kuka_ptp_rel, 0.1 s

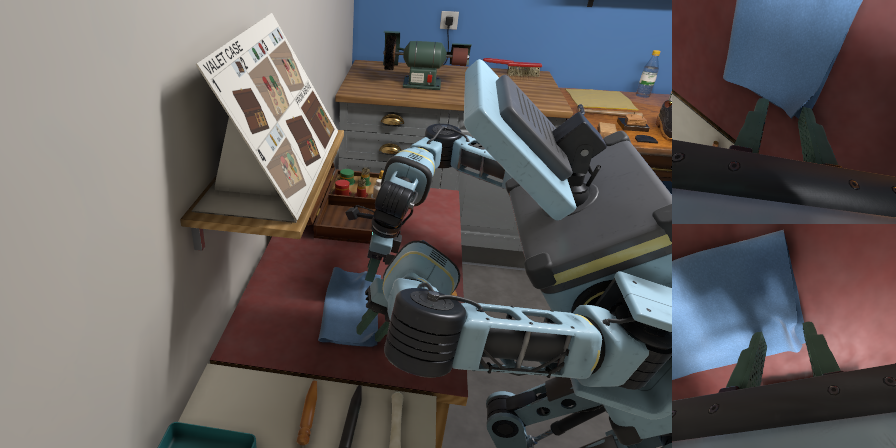R joints 126 40 -94 116 -101 85 -104, 501 -158 32, 20 -2 -98, 0 -100 2, 40. L joints 138 23 -109 123 66 -78 25, 481 62 35, 47 1 -88, -87 -17 -46, 34. Torso joints 308. Base. Camera 430 918 818, 13 -84 -52, -99 -16 2

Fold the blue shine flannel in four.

R: PTP_REL {A1 1.23, A2 0.00, A3 0.88, A4 0.61, A5 1.85, A6 1.20, A7 0.34}
L: PTP_REL {A1 2.29, A2 0.89, A3 0.98, A4 1.34, A5 2.89, A6 -0.60, A7 0.59}
